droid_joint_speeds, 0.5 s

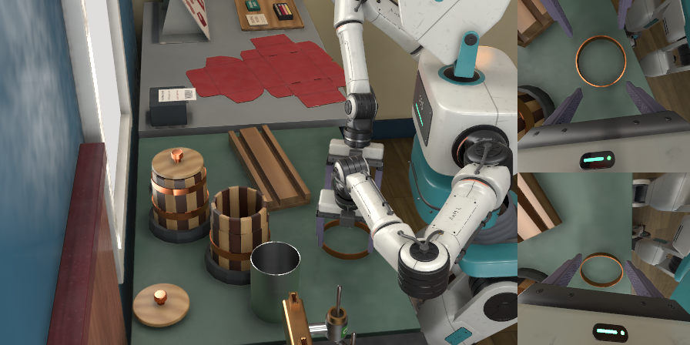R joints 127 8 -128 130 -84 31 28, 287 10 56, 4 25 -97, -99 16 0, 104. L joints 78 60 -83 135 89 -78 -25, 309 153 57, -4 -25 -97, -99 15 0, 105. Torso joints 272. Base. Camera 473 1402 1130, 3 -82 -57, -100 -4 0

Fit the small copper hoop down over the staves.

[-0.14, -0.14, -0.14, -0.04, -0.39, -0.11, 0.32, 0.25, -0.10, -0.01, -0.16, -0.04, -0.21, 0.15, -0.03, 0.26, 0.000, 0.000, 0.000, 0.000]
